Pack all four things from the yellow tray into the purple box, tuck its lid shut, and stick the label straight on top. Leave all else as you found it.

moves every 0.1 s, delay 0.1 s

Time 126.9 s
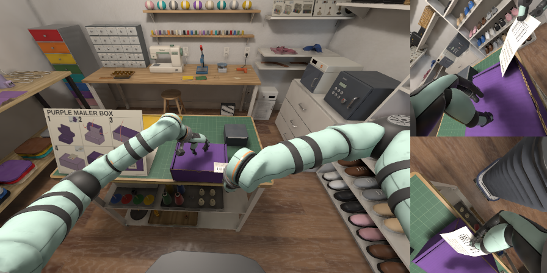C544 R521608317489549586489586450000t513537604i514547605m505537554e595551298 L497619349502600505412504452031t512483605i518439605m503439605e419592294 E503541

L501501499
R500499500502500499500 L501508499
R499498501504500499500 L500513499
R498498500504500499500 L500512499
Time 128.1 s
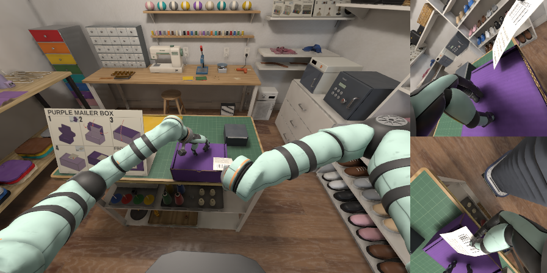C544 R520608319491538592491592462000t513537604i514547605m505537554e592552301 L498625355502600504412504452032t515484604i518439605m503439605e422593295 E503541

R499498501504500499500 L499499505t495498500
R499498501504500500500 L499491502t495498500
R497499504504500500500 L497482502
R491500511503501499500i500495498e492507503 L489474505t501500500
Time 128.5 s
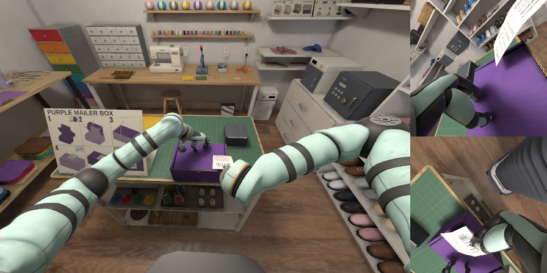C544 R520607320491532594492594467000t513537604i514547605m505537554e591552301 L497623357502600505412504452030t511482604i518439605m503439605e423592296 E503541

R486501518503500499500 L481472509
R484501521 L474478513t502501500
R484501521502500500500 L471485516
R485501522503500500500 L470489517
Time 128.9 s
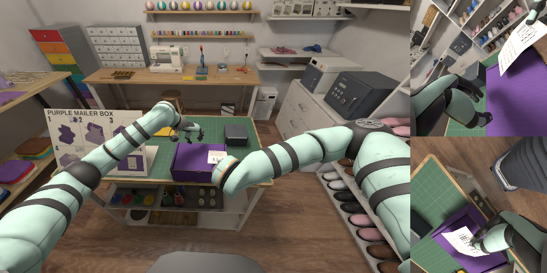C544 R515608327491529595493595471000t513537604i514547604m505537554e586555302 L490614362502600505412504452030t512482604i518439605m503439605e419586298 E503541

R485501522503500500500 L473492515
R485500521503500500500 L485495507
R485500521503500500500 L496497501
R485501521503499500500
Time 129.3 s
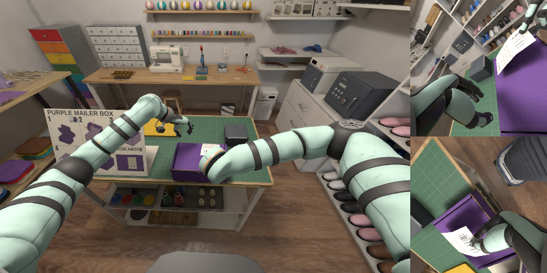C544 R508609337492525597494596475000t513537604i514547604m505537554e580557304 L479611367502600505412504452031t512482604i518439605m503439605e416583298 E503541

R487500518
R493499510501500500500
hold
hold
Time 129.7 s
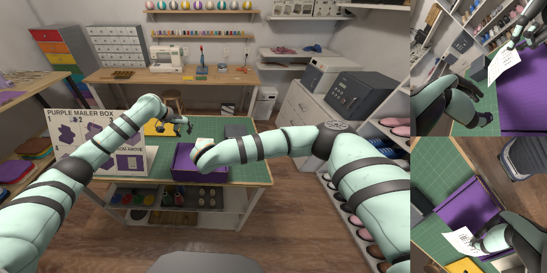C544 R503610345492523597494597477000t513537604i514547604m505537554e574559305 L479611368502600505412504452031t512482604i518439605m503439605e416583298 E503541

hold
hold
R502500492494499500500
R503502485488498500500
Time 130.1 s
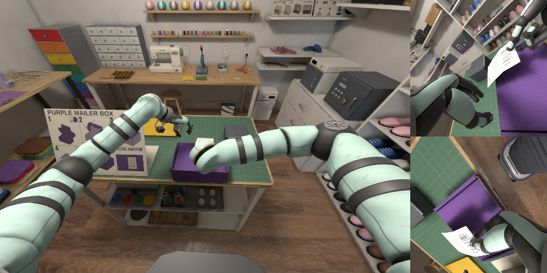C544 R502610345492522597494597477000t513537604i514547604m505537554e574559305 L479611368502600505412504452031t512482604i518439605m503439605e416583298 E503541

R502504486487498501500
R502505489487499501500
R502506492489499501500
R501506495491499500500
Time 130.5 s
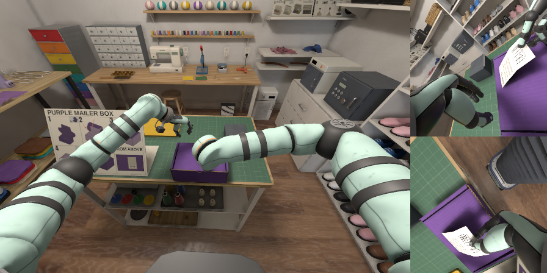C544 R503613340490540591494591459000t513537604i514547604m505537554e576557304 L479611368502600505412504452031t512482604i518439605m503439605e416583298 E503541

R500504497495500500500
hold
hold
R501498499500500500500
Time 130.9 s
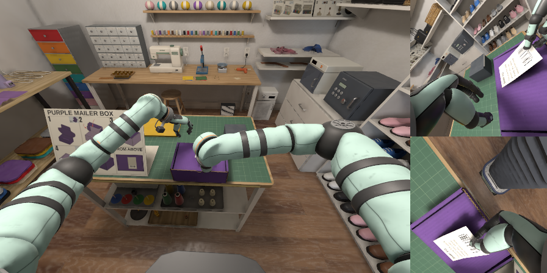C544 R503615338489547587494587452000t513537604i514547604m505537554e577558304 L479611368502600505412504452031t512482604i518439605m503439605e416583298 E503541

R501499498
R501501497499500500500
R500503497497500500500 L503499497
R500504497496500500500 L518502491
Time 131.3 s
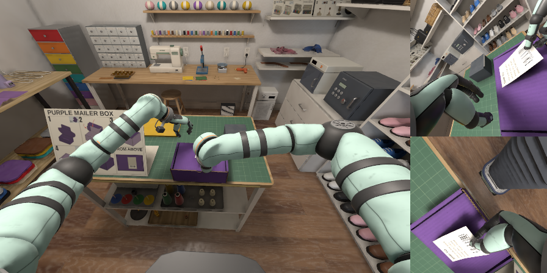C544 R503616338489548587494587451000t513537604i514547604m505537554e577558304 L479611368502600505412504452031t512482604i518439605m503439605e416583298 E503541

R500504497496500500500 L535506485
R501504498497500501500 L542507482e521511503
R501504498497500501500 L542508482
R501502498 L535512485
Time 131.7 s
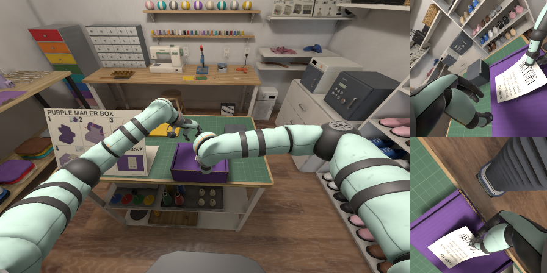C544 R503618337489553584494584446000t513537604i514547604m505537554e577559304 L491613362502600505412504452031t512482604i518439605m503439605e421586298 E503541

R500500498499500500500 L525517488
R500499499 L513519493
L504517497
L500513498
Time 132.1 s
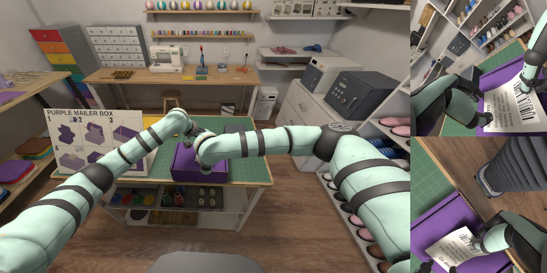C544 R503619337489555583494583444000t513537604i514547604m505537554e576560304 L503621358502600505412504452031t512482604i518439605m503439605e427590298 E503541

L499509499
L500504499
Lt500500501
hold
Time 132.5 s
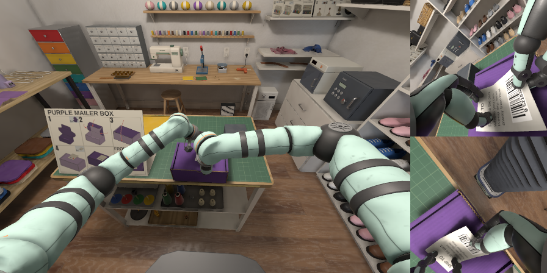C544 R503619338489555583494583445000t513537604i514547604m505537554e576560304 L503625358502600505412504452031t512482604i518439605m503439605e428592297 E503541

Lt501500501
hold
hold
Rt500502499i500498499 L499503499500502501500
Rt500501500i500500501 L500503499499504501500
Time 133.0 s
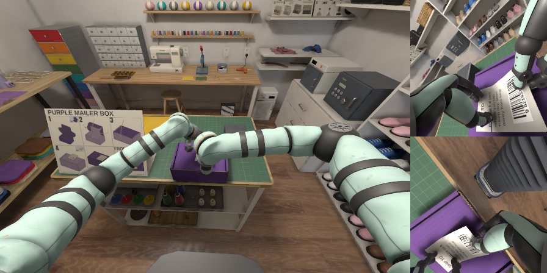C544 R503619338489555583494583445000t513537604i514547604m505537554e576560305 L503625358502600505412504452031t512482604i518439605m503439605e428592297 E503541

Rt500499500i500501500 L500503500
Rt500498500i500502500 L500503500500501500500t500501500
Rt500497500i500502499
Rt500496500i500503500 L499503499
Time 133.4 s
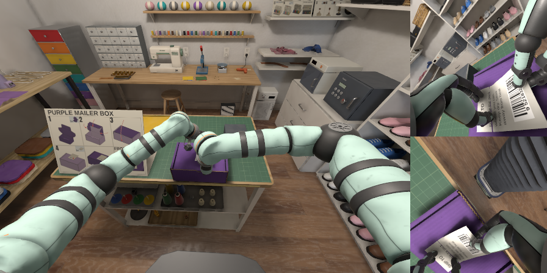C544 R503619338489555583494583445000t513536604i514548605m505537554e576560305 L503625358500600504410502456031t513482605i518439605m503439605e429591298 E503541

Rt500491500i499507500m500500502
Ri499509501m500500503
Rt500493501i499509501m500500503 Lt500501501
hold
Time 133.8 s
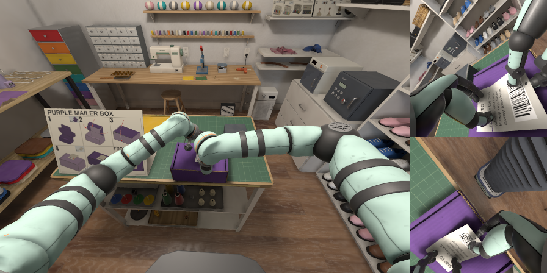C544 R503619338489555583494583445003t513529604i513554605m505537556e576560304 L503625358500600504410502456031t513482604i518439605m503439605e429591298 E503541

Ri499504500m500500502
Rt500499500
R500499498i500501500m500500502 Lt499501500
R500499497i500499500m500500502
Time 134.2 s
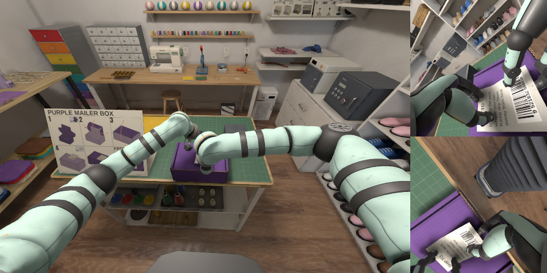C544 R503619338489555583494583445010t513525605i512560605m505537558e576560305 L503625358500600504410502456031t513482605i518439605m503439605e429591298 E503541

R500499494 L499504500500500501500
R500499488i500498500m500500502
R499499483i500498500m500500502
R499498484i500497500
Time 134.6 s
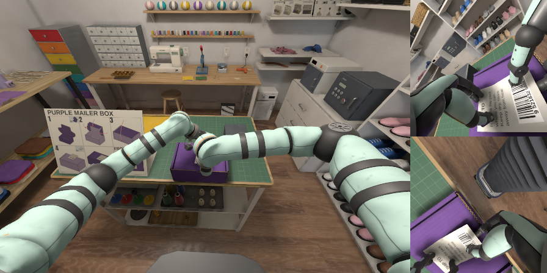C544 R503619335489555583494583445010t513525605i513559605m505537560e576560304 L503625358500600503410501456031t514483605i518439605m503439605e429591298 E503541

R499499486i500496500 Lt498501500
R500499492i500496500m500500501
hold
hold
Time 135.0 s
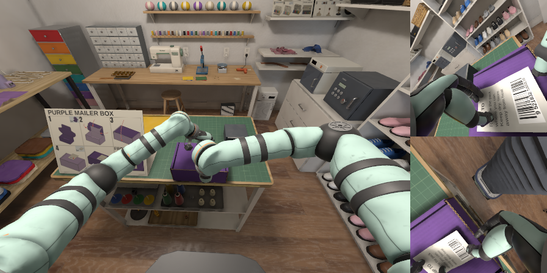C544 R503619330489554583494583445008t513525605i513555606m505536562e576559305 L503625358500600504410501456031t513483605i518439605m503439605e429591299 E503541

hold
Lm500499501
hold
R500500500 Lt497500500
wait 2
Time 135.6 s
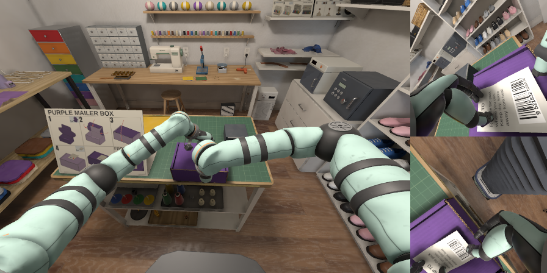C544 R503619330489555583494583445007t513525605i513554606m505536562e576559305 L503625358500600504410501456031t513483605i518439605m503439605e429591299 E503541

R503497498 Lm500498501
R516490488 L499503499500499500500
R532483479 L499503499500498500500
R544483482 L499504499500497501500
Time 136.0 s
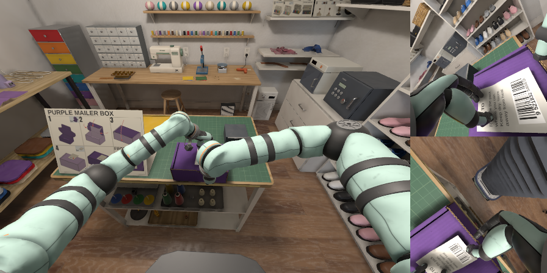C544 R508617326489555583494583445007t513525605i513554606m505536562e580558304 L503625358500600504411502455031t513482605i518439605m504439605e429591298 E503541

R549485490 L499504500500497501500
R551487494e551491476
R551488496 L499502500i500500501
R552488497 L499496500
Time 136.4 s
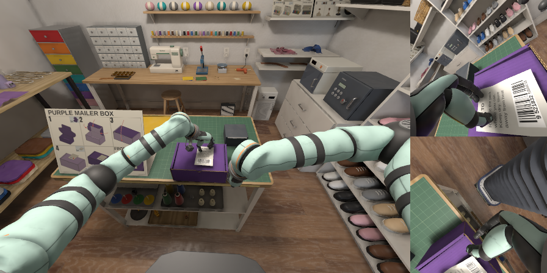C544 R529611322488554583493583445007t513525605i513554606m505536562e600552297 L503625358499600504412501452031t512483605i518439605m504439605e429591299 E503541

R548489497 L498489498
R529492497 L491489486t501500500
R510497497 L483496475t502500500i500500499m500501499
L485506481
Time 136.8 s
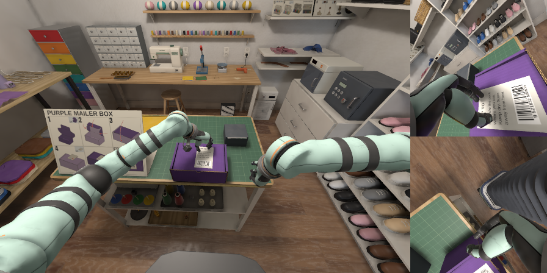C544 R545607320488555583493583444007t513525605i513554606m505536562e616547283 L500622354499600504412501452032t511483605i518439606m503438606e425591297 E503541

L492513493
L498510499
L501502500
L501495500
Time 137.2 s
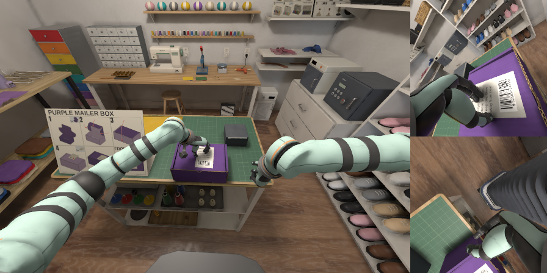C544 R545607321489555583494583445007t513525605i513554606m505536562e617547283 L498625352500600504412502452031t512483605i518440605m504439605e422593295 E503541

L502489499t501499500i500499501
L508489494
L514495490t501498500
L511505492
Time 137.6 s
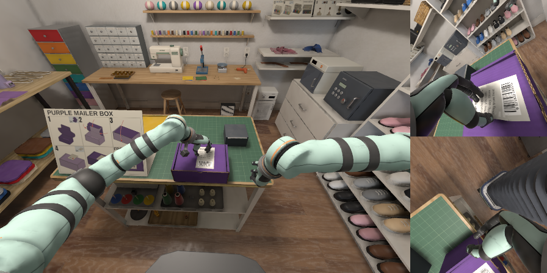C544 R545608320489555583494583444007t513525605i513554606m505536562e617547282 L500622350499600504412501452032t512484605i518439606m504439605e422592295 E503541

L504512496
L500509499
L499503499
R499499500 L499496499t501498499
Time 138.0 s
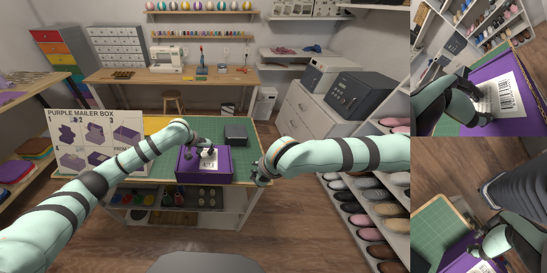C544 R545607321489555583494583445007t513525605i513554606m505536562e617547283 L503625349500600504412502452031t512483605i518439605m504439605e424594295 E503541

L498490497
L490489486e488502495
L482496475t500501500
L487506480
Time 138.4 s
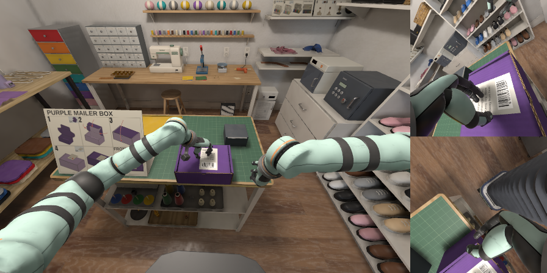C544 R545607320489555583494583444007t513525605i513554606m505536562e617547282 L499622344499600504412501452030t513481604i518439606m504439605e421593293 E503541

L495512492
L499509499
hold
L499496500
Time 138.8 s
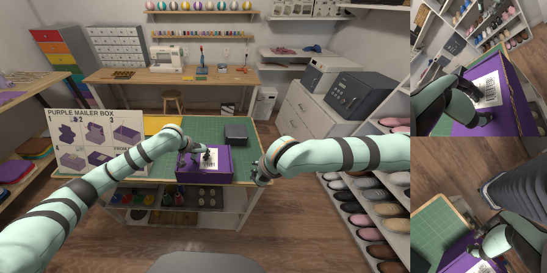C544 R545607321489555583494583445007t513525605i513554606m505536562e617547283 L498625342500600504412502452030t513482604i518439605m504439605e418596291 E503541

L500489499i500499500
L508489495
L514495490
L511505492
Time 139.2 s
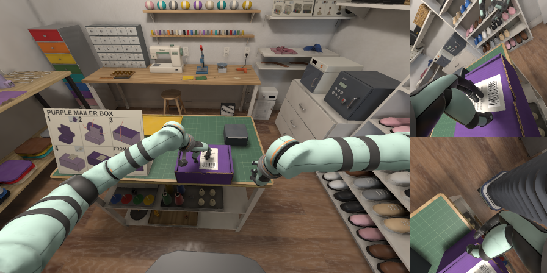C544 R545607320489555583494583444007t513525605i513554606m505536562e617547283 L500622340499600504412501452031t513482604i518439605m504439605e418595291 E503541

L504512496
L500509499
hold
hold
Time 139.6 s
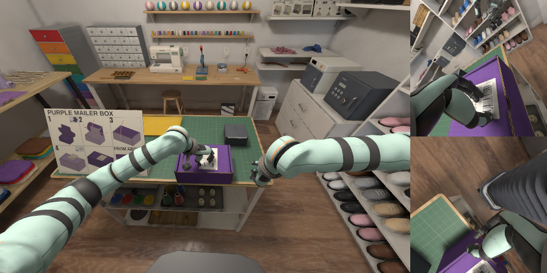C544 R545607321489555583494583445007t513525605i513554606m505536562e617547283 L502625339500600504412502452030t513482604i518439605m504439605e420597292 E503541

L499503500
L499502500
L498497500t500500501
L499492499
L501487498
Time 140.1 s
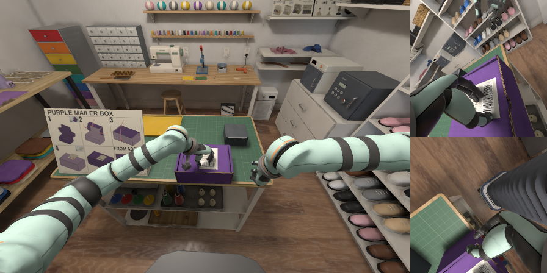C544 R545607321489555583494583444007t513525605i513554606m505536562e617547283 L502625339499600504412501452031t513483604i518439605m504439605e420596291 E503541

L503487497500500499500
L508492494
L513498492
L510505494
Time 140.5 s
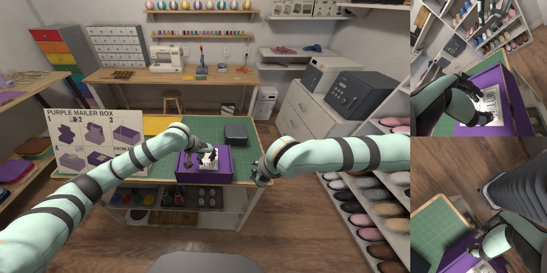C544 R545607320489555583494583445007t513525605i513554606m505536562e617547283 L505621338500600504412502452031t513482605i518439605m504439605e420595293 E503541

L505510497
L501511499
L499509499
L499504499
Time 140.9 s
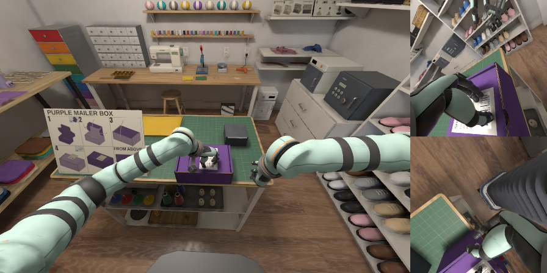C544 R545607320489555583494583445007t513525605i513554606m505536562e617547283 L507625337500600504412502452031t513483605i518439605m504439605e423597292 E503541

L499503499
L499498500t500501500
L499491500
L500481499
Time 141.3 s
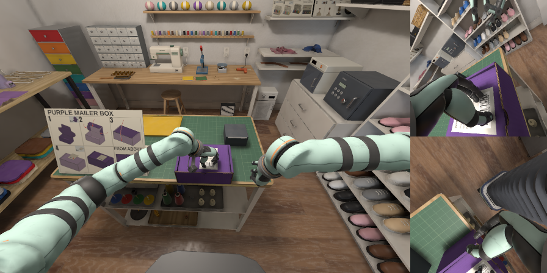C544 R545607321489555583494583444007t513525605i513554606m505536562e617547283 L507625337500600503412501452031t512482605i518439605m504439605e423597292 E503541

L500476498
L499483498
hold
hold
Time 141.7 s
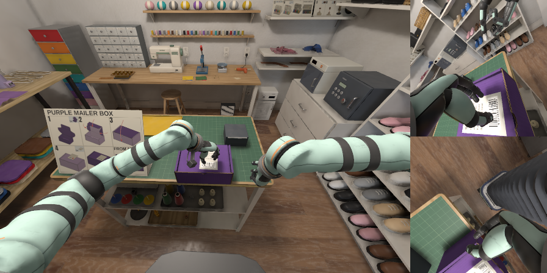C544 R545607320489555583494583445007t513525605i513554606m505536562e617547283 L507618337500600504412502452031t512483605i518439605m504439605e422593295 E503541

hold
hold
hold
L499499499e502503498
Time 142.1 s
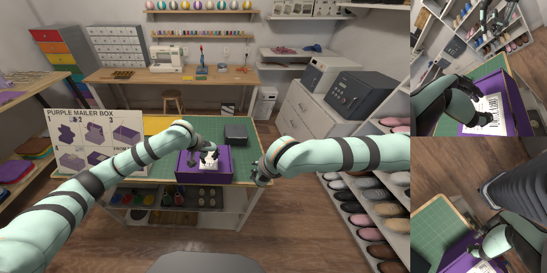C544 R545607320489555583494583444007t513525605i513554606m505536562e617547283 L507618337500600504412502452031t512483605i518439605m504439605e422593295 E503541

Le502503498
hold
hold
L497498490503507502500
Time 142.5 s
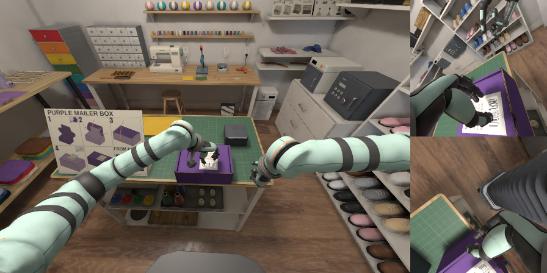C544 R545607320489555583494583445007t513525605i513554606m505536562e617547283 L507618337500600504412502452031t512483605i518439605m504439605e422594294 E503541

L495498481506514503500
L495499479507517503500
L495501479507517503500
L495504480506517503500
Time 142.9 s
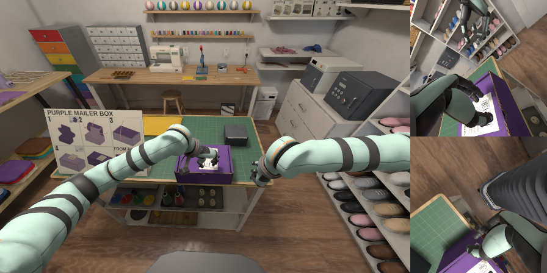C544 R545607320489555583494583445007t513525605i513554606m505536562e617547283 L505618330498599513404501471031t512483605i518439605m504439605e419594293 E503541

L495507483506517503500
L495511485506517503500
L495514485506517503500
L494516487507516504500
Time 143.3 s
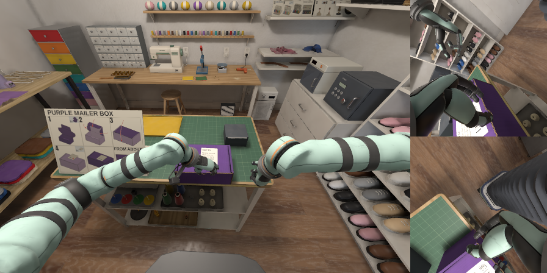C544 R545607320489555583494583445007t513525605i513554606m505536562e617547283 L503623323498597523400498497031t512483605i518439605m504439605e415595290 E503541

L494519490507516503500e496510490
L496522497506515503500e500511492
L498523506505513503500e503508496
L499516511503508502500
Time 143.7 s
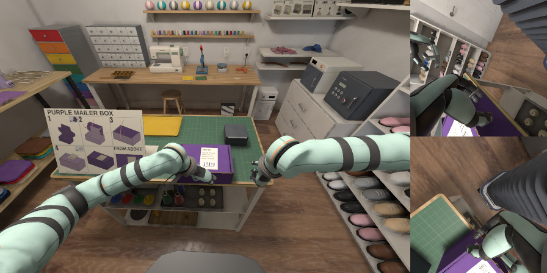C544 R545607320489555583494583445007t513525605i513554606m505536562e617547283 L501632321500594533402493520031t512483605i518439605m504439605e413599286 E503541

L499507513
L500502513500501500500
L500499512
L500498512
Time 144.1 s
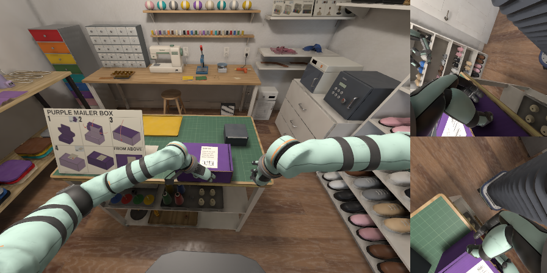C544 R545607320489555583494583445007t513525605i513554606m505536562e617547283 L501635327501594534404491525031t513482605i518439605m504439605e415599287 E503541

L500499513
L500499512
L500498510
L500497501
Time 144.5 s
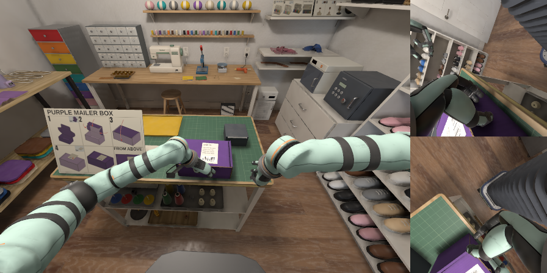C544 R545607320489555583494583445007t513525605i513554606m505536562e617547283 L501635333501594534404492525031t513482605i518439605m504439605e417598289 E503541

L499494491t499500499
L496487481
L491480474
L482471474
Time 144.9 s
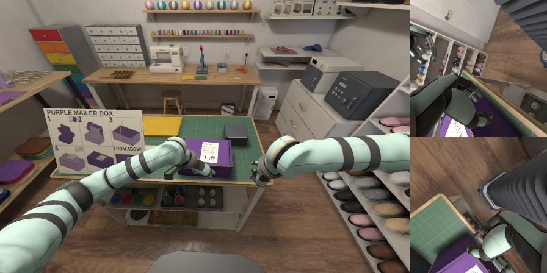C544 R545607320489555583494583445007t513525605i513554606m505536562e617547283 L500632328501594534404492525031t513482604i518439605m504439605e415597288 E503541

L473462478500500500500t500500501e471481495
L469459480
L471461481
L482476488
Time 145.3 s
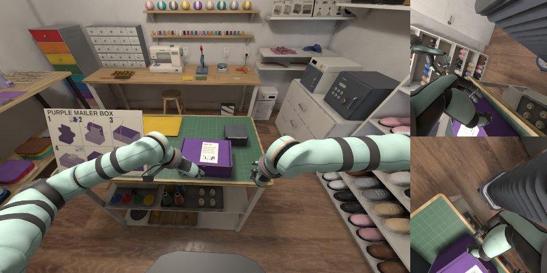C544 R545607320489555583494583445007t513525605i513554606m505536562e617547283 L489616319501594535403492525031t512483605i518439605m504439605e403590286 E503541

L494491496
hold
hold
hold
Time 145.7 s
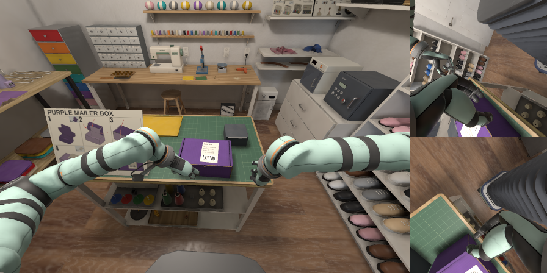C544 R545607321489555583494583444007t513525605i513554606m505536562e617547283 L486612317501594535404492525031t512482605i518439605m504439605e398585285 E503541

hold
hold
hold
hold
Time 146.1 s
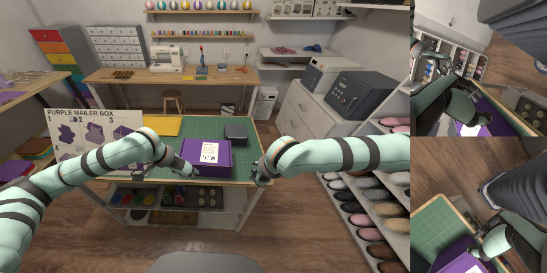C544 R545607320489555583494583445007t513525605i513554606m505536562e617547283 L486612317501594534404492525031t512482605i518439605m504439605e398585285 E503541

hold
hold
hold
hold
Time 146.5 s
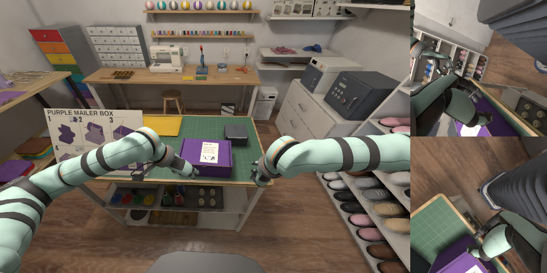C544 R545607320489555583494583445007t513525605i513554606m505536562e617547283 L486612317501594534404492525031t512482605i518439605m504439605e398585285 E503541

done
